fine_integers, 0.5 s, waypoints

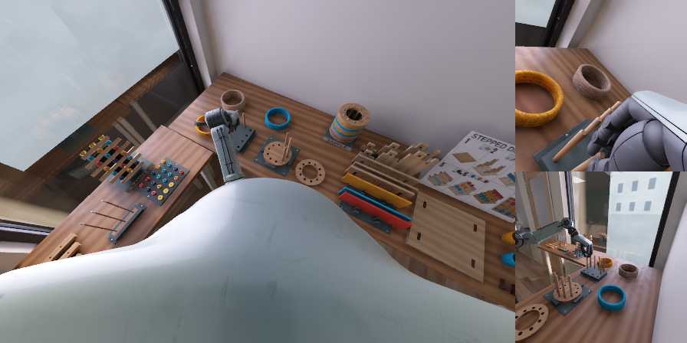R 665 205 969, 2 0 -100, 100 -9 2, 3, tips 19 44 149, 31 65 150, 8 68 149, -13 48 78. Base. Head 5 64. Camera 92 6 1712, 43 4 -90, 9 -100 0
66502,20495,96875,23116,21140,222,324,1904,4414,14861,3116,6502,15015,826,6794,14931,-1322,4827,7835,0,0,0,942,11189

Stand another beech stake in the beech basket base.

65498,17630,100767,23112,21140,230,42,1942,4594,14833,3089,6433,14969,822,6708,14937,-1323,4822,7765,6,0,1,942,11189
